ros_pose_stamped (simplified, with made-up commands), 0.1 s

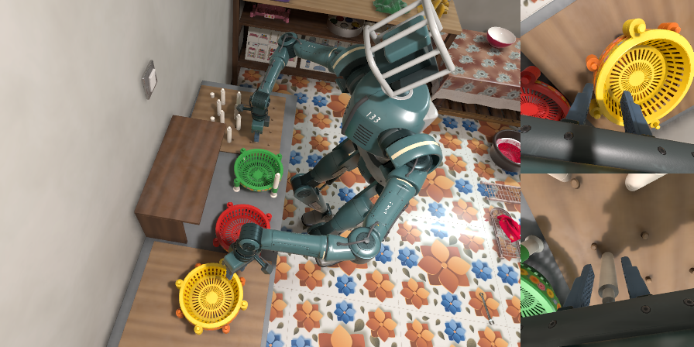R 387 -253 49, -1 0 -100, -37 -93 0, 40. L 618 341 132, 21 10 -97, 88 41 23, 40. Base. Camera 713 675 1219, -20 -52 -83, -96 25 8
right_pose: {position: {x: 0.3866, y: -0.2532, z: 0.0491}, orientation: {x: 0.982, y: -0.190, z: -0.005, w: 0.001}}
right_gripper: {position: 0.0398}
left_pose: {position: {x: 0.6180, y: 0.3411, z: 0.1324}, orientation: {x: 0.534, y: 0.838, z: 0.100, w: 0.060}}
left_gripper: {position: 0.0398}
base: {forward: 0.0000, left: 0.0000, turn_left: 0.000}

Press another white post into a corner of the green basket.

right_pose: {position: {x: 0.3868, y: -0.2531, z: 0.0490}, orientation: {x: 0.982, y: -0.190, z: -0.004, w: 0.001}}
left_pose: {position: {x: 0.6180, y: 0.3412, z: 0.1321}, orientation: {x: 0.534, y: 0.838, z: 0.100, w: 0.060}}
base: {forward: -0.0001, left: 0.0002, turn_left: 0.000}
